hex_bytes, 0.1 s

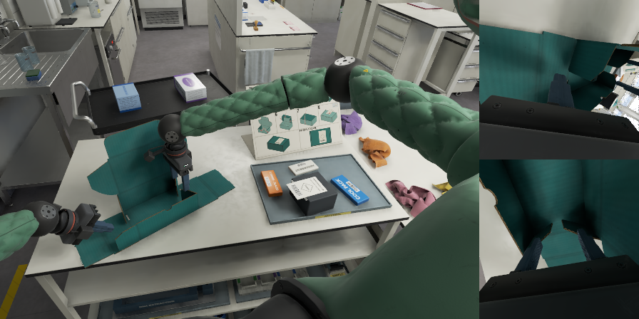R -189 687 740, -1 100 1, -62 -1 78, 66. L -389 739 582, 49 74 46, 61 -67 42, 0. Base. Camera 774, 1 62 78, 100 -2 0

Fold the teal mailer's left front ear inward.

80080080080080080063870D79478A83C7D47CEFF4800800800
